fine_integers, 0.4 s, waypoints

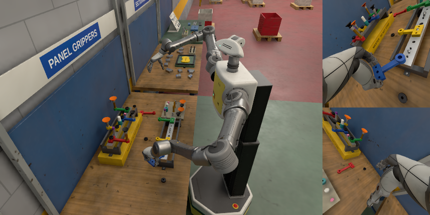R 501 -550 333, 0 0 -100, 98 20 0, 104, tips 9 -10 133, 25 112 135, 6 113 135, -11 113 131. L 563 281 132, 0 1 -100, -67 74 0, 50, tips 13 -18 134, 26 -84 135, 7 -85 135, -12 -47 60. Base. Camera 500 1125 1134, -1 -81 -58, -100 5 -5
50117,-54983,33287,-19869,-24330,26,10370,876,-1001,13306,2487,11227,13491,650,11270,13533,-1136,11314,13133,56327,28134,13244,-11312,29273,94,4977,1330,-1839,13396,2558,-8422,13544,730,-8450,13502,-1156,-4700,6014,0,0,0

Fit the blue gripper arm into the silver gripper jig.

50080,-55034,33275,-19868,-24330,6,10370,877,-993,13308,2491,11222,13493,655,11266,13535,-1140,11305,13136,55055,15714,14940,-4099,31143,84,3501,1530,-5440,12395,2355,-6462,13147,661,-6591,13002,-1159,-4707,6017,10,-3,3
